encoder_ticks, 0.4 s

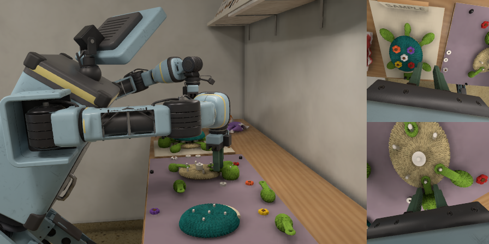R joints 124 5 -95 74 -88 86 -82, 553 22 54, 1 0 -100, 49 87 0, 28. L joints 137 62 -88 98 100 -104 -150, 507 373 192, -1 -1 -100, -13 -99 1, 28. Torso joints 322. Base. Camera 352 -1102 440, 7 98 -19, 100 -8 -3
3461,2106,972,2889,1050,3028,1119,28,3607,2756,1052,3168,3182,866,346,28,322,0,0,2048

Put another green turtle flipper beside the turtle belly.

3493,2150,990,2859,1073,3063,1223,31,3607,2755,1052,3167,3182,866,346,28,322,0,0,2048
